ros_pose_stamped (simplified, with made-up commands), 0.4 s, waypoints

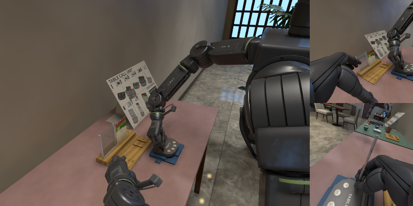R 410 -80 64, -43 2 -90, 5 100 0, 6, tips 12 30 104, 20 48 106, 5 49 105, -9 34 48, -18 34 43. L 379 196 182, 9 -62 -78, -86 34 -37, 81, tips 13 10 103, 18 -89 104, 3 -89 105, -11 -90 102, -24 -88 86. Base. Camera 121 520 630, 43 -77 -47, -88 -48 0
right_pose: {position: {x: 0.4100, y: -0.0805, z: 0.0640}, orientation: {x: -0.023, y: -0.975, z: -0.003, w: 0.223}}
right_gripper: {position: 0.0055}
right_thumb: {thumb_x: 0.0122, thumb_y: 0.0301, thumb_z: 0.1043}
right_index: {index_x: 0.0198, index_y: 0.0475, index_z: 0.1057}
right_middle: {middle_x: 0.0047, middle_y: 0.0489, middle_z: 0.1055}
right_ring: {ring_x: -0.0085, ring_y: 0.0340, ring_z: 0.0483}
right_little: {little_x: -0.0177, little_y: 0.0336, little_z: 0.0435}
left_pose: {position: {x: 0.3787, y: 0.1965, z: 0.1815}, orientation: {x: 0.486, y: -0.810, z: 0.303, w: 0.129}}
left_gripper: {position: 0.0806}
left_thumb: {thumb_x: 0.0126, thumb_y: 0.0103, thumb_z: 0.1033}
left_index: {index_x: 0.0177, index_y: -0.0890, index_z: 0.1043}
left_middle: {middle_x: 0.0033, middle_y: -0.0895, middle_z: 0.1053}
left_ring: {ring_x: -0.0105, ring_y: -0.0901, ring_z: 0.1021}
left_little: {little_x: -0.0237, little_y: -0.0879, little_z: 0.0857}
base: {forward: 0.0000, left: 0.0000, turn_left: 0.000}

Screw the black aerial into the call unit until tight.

right_pose: {position: {x: 0.4088, y: -0.0823, z: 0.0623}, orientation: {x: -0.340, y: -0.913, z: -0.079, w: 0.210}}
right_gripper: {position: 0.0000}
right_thumb: {thumb_x: 0.0143, thumb_y: 0.0439, thumb_z: 0.0989}
right_index: {index_x: 0.0182, index_y: 0.0398, index_z: 0.1024}
right_middle: {middle_x: 0.0049, middle_y: 0.0405, middle_z: 0.1023}
right_ring: {ring_x: -0.0085, ring_y: 0.0350, ring_z: 0.0473}
right_little: {little_x: -0.0178, little_y: 0.0346, little_z: 0.0425}
left_pose: {position: {x: 0.3790, y: 0.1964, z: 0.1815}, orientation: {x: 0.486, y: -0.810, z: 0.302, w: 0.129}}
